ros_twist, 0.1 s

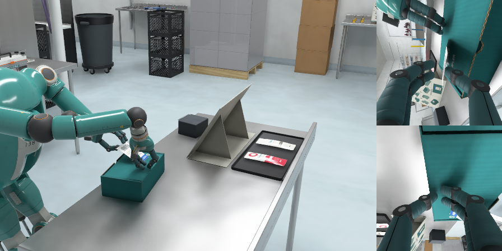R 649 -70 106, 1 35 -94, -100 2 0, 5, tips 0 -11 145, 12 10 146, -12 11 147. L 521 11 145, 94 0 -34, -34 0 -94, 16, tips 0 18 146, 12 -16 147, -12 -16 147. Base. Camera 1084 -1325 797, -20 91 -37, 98 22 1

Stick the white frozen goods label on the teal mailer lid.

right_twist: {linear: {x: -0.001, y: -0.007, z: 0.055}, angular: {x: 0.00, y: 0.00, z: 0.00}}
right_gripper: {position: 0.004}
right_thumb: {thumb_x: 0.000, thumb_y: 0.000, thumb_z: 0.000}
right_index: {index_x: 0.000, index_y: 0.001, index_z: 0.009}
right_middle: {middle_x: 0.000, middle_y: 0.000, middle_z: 0.000}
left_twist: {linear: {x: 0.000, y: 0.000, z: 0.000}, angular: {x: 0.00, y: 0.00, z: 0.00}}
left_gripper: {position: 0.006}
left_thumb: {thumb_x: 0.000, thumb_y: -0.009, thumb_z: 0.000}
left_index: {index_x: 0.000, index_y: 0.000, index_z: 0.000}
left_middle: {middle_x: 0.000, middle_y: 0.000, middle_z: 0.000}
cmd_vel: {linear: {x: 0.000, y: 0.000}, angular: {z: 0.00}}
